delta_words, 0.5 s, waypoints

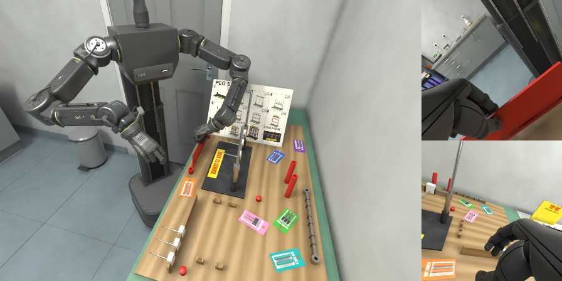R -160 495 545, 26 95 16, 75 -10 -65, 30, tips 13 18 104, 20 60 106, 5 61 105, -8 34 55, -18 33 50. L -24 624 810, -9 100 1, 98 9 -20, 0, tips 13 -34 104, 20 -44 106, 6 -45 105, -9 -36 47, -18 -35 43. Base. Camera 706, 2 60 80, 100 -4 0

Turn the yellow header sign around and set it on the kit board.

R right 0 open 1t500500500r500500500l500500500 L right 0 open 4t500504500i501497500m500497500r500500500l500500500 B500500500
